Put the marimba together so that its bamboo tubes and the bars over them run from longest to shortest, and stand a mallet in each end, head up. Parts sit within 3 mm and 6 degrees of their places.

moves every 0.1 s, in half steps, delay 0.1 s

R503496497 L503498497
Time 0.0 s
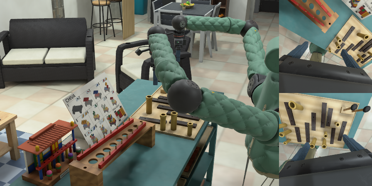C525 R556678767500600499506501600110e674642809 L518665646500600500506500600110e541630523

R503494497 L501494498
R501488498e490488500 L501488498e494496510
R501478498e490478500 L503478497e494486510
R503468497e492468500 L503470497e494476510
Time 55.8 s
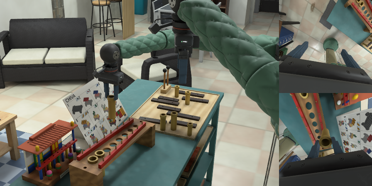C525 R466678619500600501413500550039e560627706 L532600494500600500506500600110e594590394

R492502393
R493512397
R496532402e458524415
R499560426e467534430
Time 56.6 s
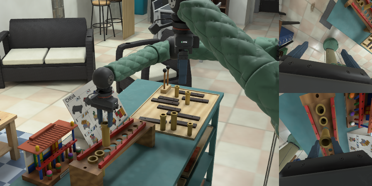C525 R463693583500600500413500550039e546634680 L531600494500600500506500600110e593590394

R503502503
hold
hold
hold
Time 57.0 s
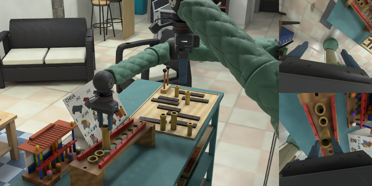C525 R463696584500600500413500550039e546635680 L532599494500600500506500600110e594590394

hold
hold
R504498507
hold
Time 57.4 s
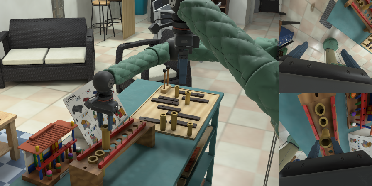C525 R463696584500600500413500550039e546635680 L532600494500600500506500600110e594590394

hold
R504496501
hold
hold
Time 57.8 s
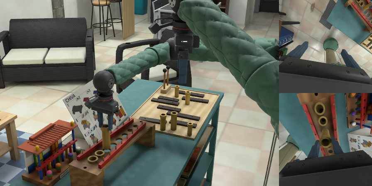C525 R463696584500600500413500550039e546635681 L532599494500600500506500600110e594590394

R502502501
R502508501
R502510501
R502508501
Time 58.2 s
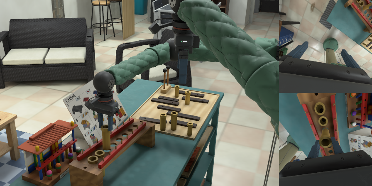C525 R463697584500600500413500550039e546636681 L532600494500600500506500600110e594590394

R502506501
R503506503
hold
hold
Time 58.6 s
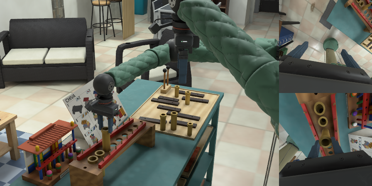C525 R463700584500600500413500550039e546637681 L532600494500600500506500600110e594590394

R504496501
hold
R502498501
hold
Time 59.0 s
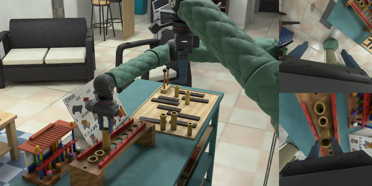C525 R463700584500600500413500550039e546637681 L532600494500600500506500600110e594590394

hold
hold
R502496501
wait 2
R502512501
R502530501
R502556501
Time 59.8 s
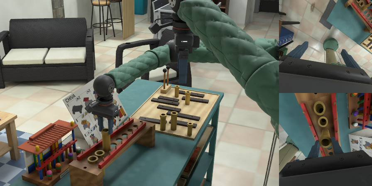C525 R463702584500600500413500550039e546638681 L532599494500600500506500600110e594590394

R502572501e495536477
R502578501
R502564501
R502548501
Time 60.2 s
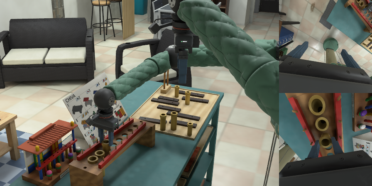C525 R463718584500600500413500550039e546644679 L531600494500600500506500600110e594590394

R502528501500500500510
R502508501500500500507
R504502501
hold
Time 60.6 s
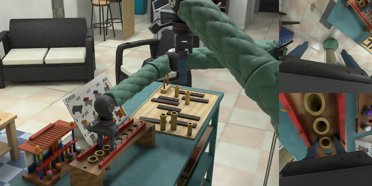C525 R463724584500600501413500550048e547649678 L532600494500600500506500600110e594590394

hold
hold
R502482501
R505462505
R511438514
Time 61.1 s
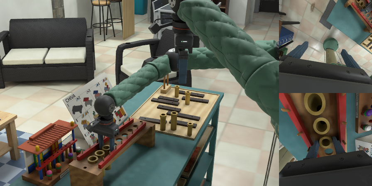C525 R463723584500600501413500550046e547648678 L532600494500600500506500600110e594590394

R523426528498500500505e506466525
R543434552
R562452572
R570468582
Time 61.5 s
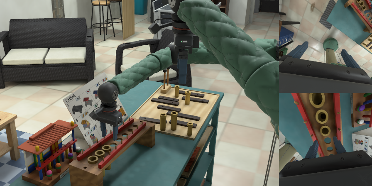C525 R468709590500600500413500550051e550641688 L532600494500600500506500600110e593590394

R571474584
R571480584e550492575
R573484584e554490574
R573488584
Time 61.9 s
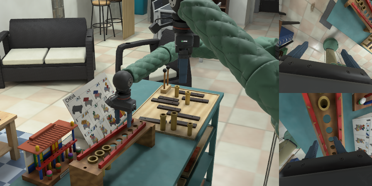C525 R483704608500600500413500550051e562638707 L532599494500600500506500600110e594590394

R575494585
R576498589
R574502590e571498566
R573504586e572496561
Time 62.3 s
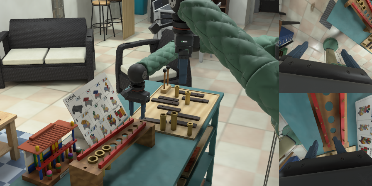C525 R498702625500600500413500550051e578637725 L532600494500600500506500600110e594590394

R573508584e575500559
R572512582e579502556
R570510582e580498551
R571510584
